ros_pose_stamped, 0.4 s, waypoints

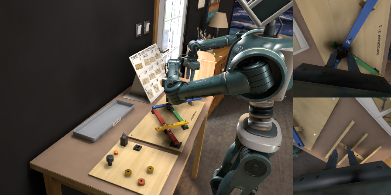R 389 -400 99, 0 0 -100, 76 -65 0, 30. L 422 -110 56, -1 1 -100, -90 44 1, 31. Base. Camera 102 1058 642, 33 -84 -43, -92 -39 4
right_pose: {position: {x: 0.3892, y: -0.3998, z: 0.0989}, orientation: {x: 0.907, y: 0.421, z: 0.001, w: 0.002}}
right_gripper: {position: 0.0301}
left_pose: {position: {x: 0.4215, y: -0.1104, z: 0.0562}, orientation: {x: 0.529, y: -0.849, z: -0.006, w: 0.003}}
left_gripper: {position: 0.0307}
base: {forward: 0.0000, left: 0.0000, turn_left: 0.000}

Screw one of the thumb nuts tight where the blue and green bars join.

right_pose: {position: {x: 0.3892, y: -0.3998, z: 0.0986}, orientation: {x: 0.907, y: 0.421, z: 0.000, w: 0.002}}
left_pose: {position: {x: 0.4215, y: -0.1106, z: 0.0561}, orientation: {x: 0.186, y: -0.982, z: -0.008, w: 0.004}}
left_gripper: {position: 0.0149}
base: {forward: -0.0001, left: 0.0000, turn_left: 0.000}
